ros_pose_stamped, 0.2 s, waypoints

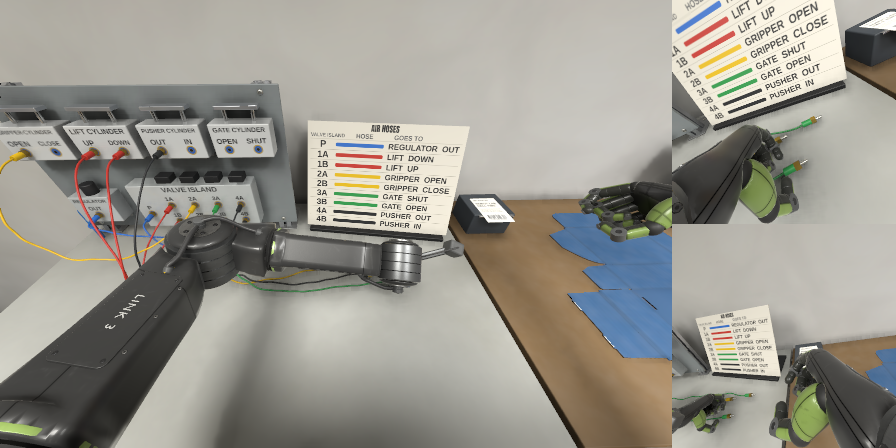R 412 -438 1086, 15 77 -62, 98 -18 1, 15, tips 17 25 106, 17 68 107, 6 43 74, -10 40 66, -21 39 59. L 461 -149 871, 3 -21 -98, -99 -14 0, 15, tips 17 -26 106, 17 -68 107, 7 -44 74, -10 -40 66, -21 -39 60. Base. Camera 106 -5 1346, 76 -1 -65, -2 -100 0
right_pose: {position: {x: 0.4121, y: -0.4382, z: 1.0861}, orientation: {x: -0.691, y: -0.577, z: -0.337, w: 0.274}}
right_gripper: {position: 0.0151}
right_thumb: {thumb_x: 0.0166, thumb_y: 0.0255, thumb_z: 0.1059}
right_index: {index_x: 0.0172, index_y: 0.0678, index_z: 0.1072}
right_middle: {middle_x: 0.0060, middle_y: 0.0433, middle_z: 0.0741}
right_ring: {ring_x: -0.0102, ring_y: 0.0402, ring_z: 0.0661}
right_little: {little_x: -0.0214, little_y: 0.0387, little_z: 0.0593}
left_pose: {position: {x: 0.4610, y: -0.1495, z: 0.8709}, orientation: {x: 0.750, y: -0.653, z: 0.081, w: 0.071}}
left_gripper: {position: 0.0148}
left_thumb: {thumb_x: 0.0168, thumb_y: -0.0259, thumb_z: 0.1061}
left_index: {index_x: 0.0172, index_y: -0.0678, index_z: 0.1073}
left_middle: {middle_x: 0.0066, middle_y: -0.0436, middle_z: 0.0741}
left_ring: {ring_x: -0.0098, ring_y: -0.0402, ring_z: 0.0660}
left_little: {little_x: -0.0210, little_y: -0.0388, little_z: 0.0598}
base: {forward: 0.0000, left: 0.0000, turn_left: 0.000}

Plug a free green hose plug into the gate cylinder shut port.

right_pose: {position: {x: 0.4121, y: -0.4382, z: 1.0864}, orientation: {x: -0.691, y: -0.578, z: -0.338, w: 0.273}}
right_gripper: {position: 0.0153}
right_thumb: {thumb_x: 0.0166, thumb_y: 0.0260, thumb_z: 0.1055}
right_index: {index_x: 0.0171, index_y: 0.0676, index_z: 0.1072}
right_middle: {middle_x: 0.0065, middle_y: 0.0432, middle_z: 0.0746}
right_ring: {ring_x: -0.0103, ring_y: 0.0401, ring_z: 0.0661}
right_little: {little_x: -0.0210, little_y: 0.0388, little_z: 0.0593}
left_pose: {position: {x: 0.4645, y: -0.1495, z: 0.8670}, orientation: {x: 0.748, y: -0.655, z: 0.080, w: 0.071}}
left_gripper: {position: 0.0149}
left_thumb: {thumb_x: 0.0171, thumb_y: -0.0251, thumb_z: 0.1061}
left_index: {index_x: 0.0171, index_y: -0.0677, index_z: 0.1073}
left_middle: {middle_x: 0.0066, middle_y: -0.0436, middle_z: 0.0742}
left_ring: {ring_x: -0.0097, ring_y: -0.0398, ring_z: 0.0653}
left_little: {little_x: -0.0207, little_y: -0.0387, little_z: 0.0598}
